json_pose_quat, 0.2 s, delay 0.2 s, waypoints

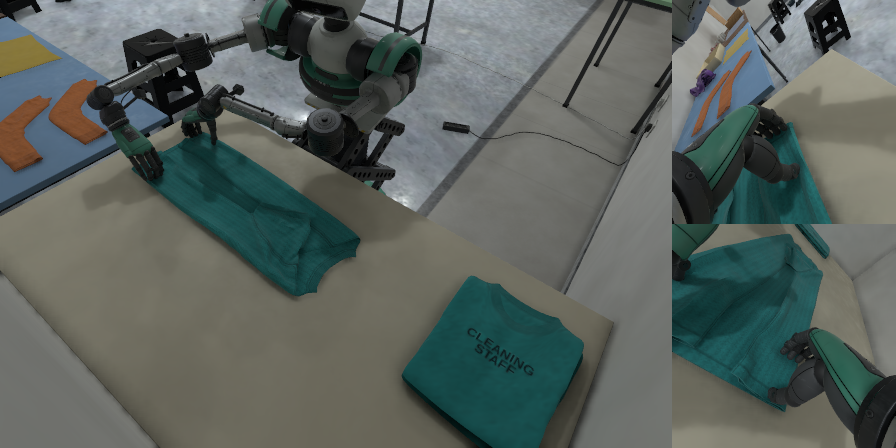R 640 -244 19, 0 2 -100, 0 100 2, 58, tips 15 10 124, 21 83 125, 4 83 125, -13 83 122, -28 86 110. L 436 -241 20, -1 -4 -100, 0 100 -4, 57, tips 15 -11 124, 21 -83 125, 4 -83 125, -12 -83 121, -27 -86 109. Base. Camera 1059 727 852, -54 -38 -75, -61 79 5
{"right": {"position": [0.640, -0.244, 0.019], "rotation": [0.002, 0.000, 1.000, 0.009], "gripper": 0.058, "thumb": [0.015, 0.010, 0.124], "index": [0.021, 0.083, 0.125], "middle": [0.004, 0.083, 0.125], "ring": [-0.013, 0.083, 0.122], "little": [-0.028, 0.086, 0.110]}, "left": {"position": [0.436, -0.241, 0.020], "rotation": [0.003, -0.001, -1.000, 0.019], "gripper": 0.057, "thumb": [0.015, -0.011, 0.124], "index": [0.021, -0.083, 0.125], "middle": [0.004, -0.083, 0.125], "ring": [-0.012, -0.083, 0.121], "little": [-0.027, -0.086, 0.109]}, "base": [0.000, 0.000, 0.000]}

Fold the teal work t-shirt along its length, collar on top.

{"right": {"position": [0.640, -0.244, 0.017], "rotation": [0.001, 0.000, 1.000, 0.010], "gripper": 0.057, "thumb": [0.015, 0.011, 0.125]}, "left": {"position": [0.436, -0.241, 0.018], "rotation": [0.004, -0.001, -1.000, 0.018]}}
